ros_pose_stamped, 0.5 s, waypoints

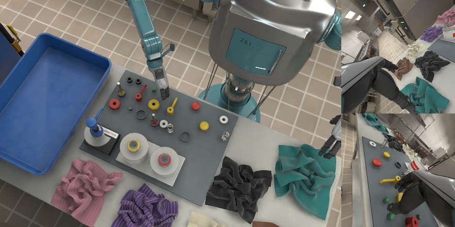R 332 -291 969, 0 0 -100, 77 64 0, 46, tips 15 16 125, 23 77 126, 7 77 125. L 381 318 1244, 0 0 -100, -100 0 0, 96, tips 15 12 123, 21 -106 124, 4 -106 125. Base. Camera 868 -6 2198, -34 -16 -93, -43 90 0
right_pose: {position: {x: 0.3320, y: -0.2913, z: 0.9693}, orientation: {x: 0.424, y: 0.906, z: 0.000, w: 0.000}}
right_gripper: {position: 0.0457}
right_thumb: {thumb_x: 0.0147, thumb_y: 0.0165, thumb_z: 0.1246}
right_index: {index_x: 0.0233, index_y: 0.0774, index_z: 0.1260}
right_middle: {middle_x: 0.0065, middle_y: 0.0769, middle_z: 0.1254}
left_pose: {position: {x: 0.3805, y: 0.3181, z: 1.2440}, orientation: {x: 0.707, y: -0.707, z: 0.000, w: 0.000}}
left_gripper: {position: 0.0960}
left_thumb: {thumb_x: 0.0152, thumb_y: 0.0120, thumb_z: 0.1231}
left_index: {index_x: 0.0212, index_y: -0.1057, index_z: 0.1242}
left_middle: {middle_x: 0.0041, middle_y: -0.1062, middle_z: 0.1253}
base: {forward: 0.0000, left: 0.0000, turn_left: 0.000}

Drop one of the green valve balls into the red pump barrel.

right_pose: {position: {x: 0.3284, y: -0.2922, z: 0.9529}, orientation: {x: 0.422, y: 0.907, z: -0.002, w: 0.000}}
right_gripper: {position: 0.0348}
right_thumb: {thumb_x: 0.0147, thumb_y: 0.0225, thumb_z: 0.1246}
right_index: {index_x: 0.0233, index_y: 0.0704, index_z: 0.1260}
right_middle: {middle_x: 0.0065, middle_y: 0.0719, middle_z: 0.1254}
left_pose: {position: {x: 0.3805, y: 0.3181, z: 1.2437}, orientation: {x: 0.707, y: -0.707, z: 0.000, w: 0.000}}
